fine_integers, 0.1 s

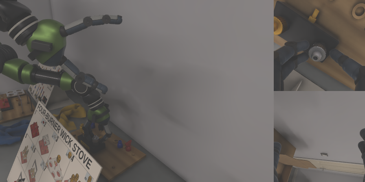R 651 -272 471, 97 -8 -24, 24 -2 97, 126, tips 0 -75 146, 12 74 147, -12 74 147. L 603 36 64, -15 9 -98, 85 -50 -17, 34, tips 0 26 145, 12 -25 146, -12 -25 146. Base. Camera 632 -699 562, 17 91 -37, 98 -19 0
65100,-27191,47065,14274,13136,10263,12610,0,-7490,14557,1151,7372,14670,-1151,7372,14670,60301,3626,6367,-25931,-14790,1249,3382,0,2595,14519,1151,-2505,14644,-1152,-2490,14641,0,0,0

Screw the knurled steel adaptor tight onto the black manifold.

65091,-27229,47058,14278,13143,10256,12610,0,-7483,14560,1152,7360,14675,-1151,7360,14675,60313,3602,6368,-25932,-14773,1229,2867,0,2195,14519,1151,-2005,14644,-1152,-1990,14641,18,3,1
